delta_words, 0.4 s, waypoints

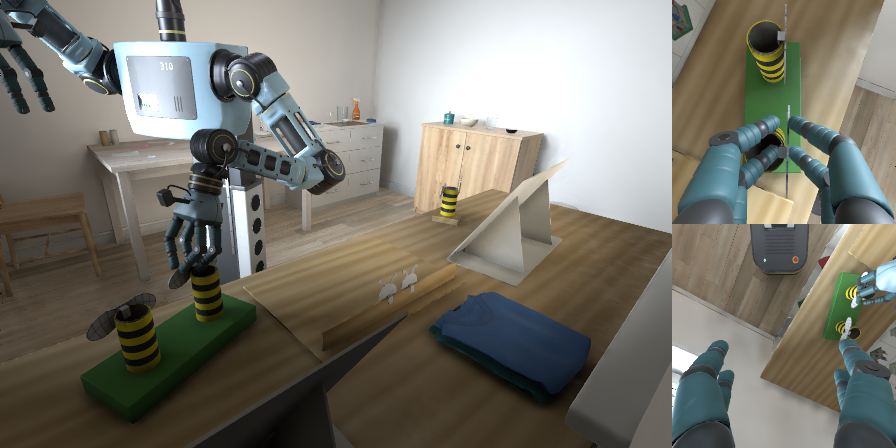R -525 53 595, 0 100 0, 94 0 -33, 112, tips 19 -66 131, 19 66 131, -19 66 131, -19 -66 131. L -265 328 575, -20 91 -37, -88 0 47, 8, tips 19 12 131, 19 -12 131, -19 -12 132, -19 12 131. Base. Camera 478, 1 39 92, 100 -3 0

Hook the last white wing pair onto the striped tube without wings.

R right 0 L right 2 down 7 near 1 tipaway 0 open 1t500500500i500500500m500502499r500497499 B500500500
